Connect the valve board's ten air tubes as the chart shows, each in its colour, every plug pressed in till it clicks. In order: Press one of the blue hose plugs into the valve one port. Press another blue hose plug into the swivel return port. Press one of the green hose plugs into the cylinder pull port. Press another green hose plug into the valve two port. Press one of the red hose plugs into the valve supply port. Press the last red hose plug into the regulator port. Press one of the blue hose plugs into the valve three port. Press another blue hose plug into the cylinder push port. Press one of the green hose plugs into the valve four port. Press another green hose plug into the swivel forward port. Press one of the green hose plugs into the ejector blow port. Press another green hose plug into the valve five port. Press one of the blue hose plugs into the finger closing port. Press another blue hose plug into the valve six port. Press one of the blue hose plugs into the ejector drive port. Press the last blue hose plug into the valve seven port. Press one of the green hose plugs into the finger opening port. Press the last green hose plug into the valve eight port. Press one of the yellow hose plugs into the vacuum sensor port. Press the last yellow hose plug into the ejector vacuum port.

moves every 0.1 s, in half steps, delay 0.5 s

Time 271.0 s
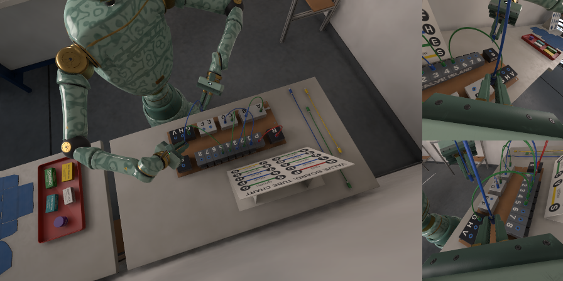C571 R465701313549560563579500439012e370668298 L480701354462550422410499543012e517668468

hold
hold
hold
hold
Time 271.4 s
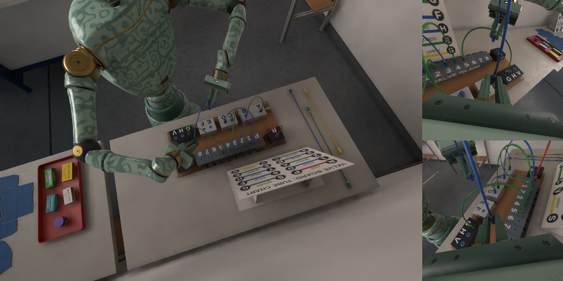C571 R473701314547560565581500442012e377668296 L486701356465550421408499540012e519668470

R504502500 L489502496
R510508498 L478508491
R520522495 L460522481
R526536494 L445538473
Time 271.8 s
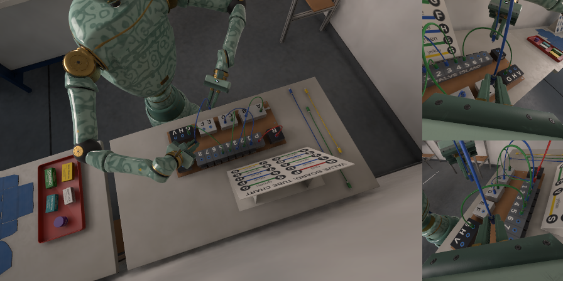C571 R473701314547560565581500442012e377668296 L486701355465550421408499540012e519668470

R531550494 L436552468
R531558494 L437560470
R524558495 L449560478499498498500
R518550496 L464554484
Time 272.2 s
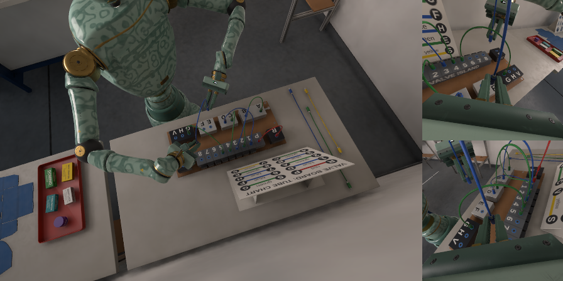C571 R475704313547560565581500442012e379669296 L482703353465550421408500540012e518670467

R508536498 L481538493
R503522501 L493524499
R500510500 L498510501
R500504500
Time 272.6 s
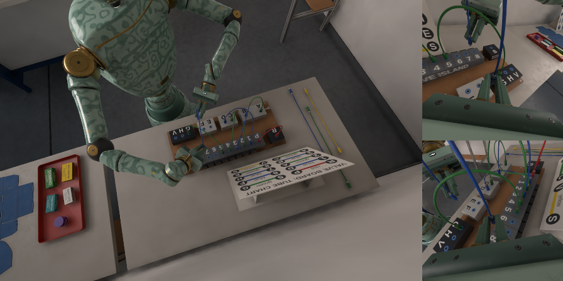C571 R481715312546560565581500442012e387673299 L470715347465550420408500540012e513682459

L501500502
hold
hold
hold
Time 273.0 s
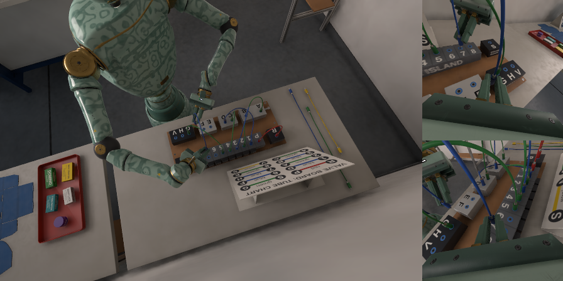C571 R482721312547560565581500442012e390676301 L467721346466550420408500539012e510686458

hold
hold
L502498499
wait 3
R506498499502500499500 L505500497
R514500496 L513500494
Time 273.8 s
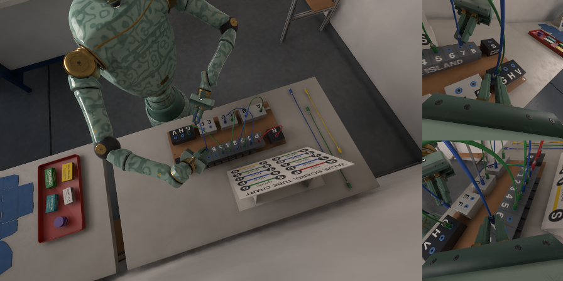C571 R482721312547560565581500442012e390676301 L467721346466550420408500539012e510686458

R527502492502500499500 L523502489498500501500
R536504487504500498500 L533504485496500502500e512476488
R536506487 L534506484
R531508490501500497500 L529508486498500501500
R519512493 L516512492
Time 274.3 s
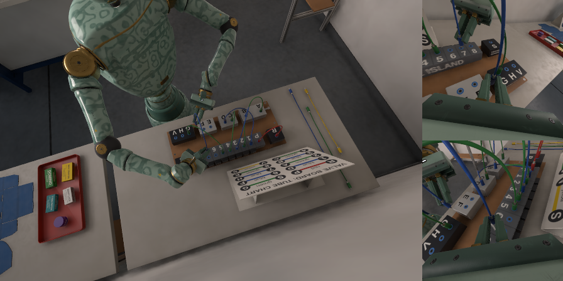C571 R484721311547560565581500442012e392676302 L469721345466550420408500539012e510685457

R510514498 L509514496
R504516500 L504514498
R500516500 L500516500
R498516501 L499518503
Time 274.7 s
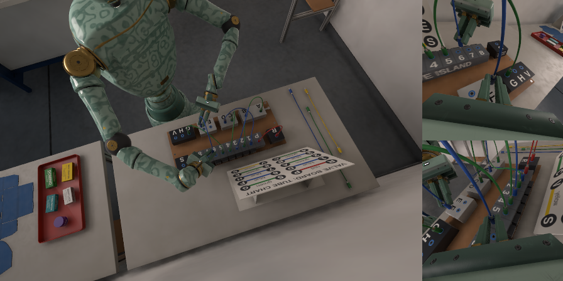C571 R491723309547558567582500442012e403675306 L475723342465548419408500540012e512681454

R498514501 L499516503
R499514503 L500516500
R499514503 L500514500
hold
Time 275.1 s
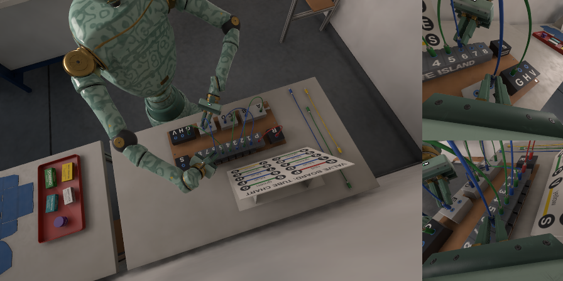C571 R492726308547558567581500442012e407676308 L477726341465548419408500540012e512681453

L500512500
hold
hold
R499516503 L500518500
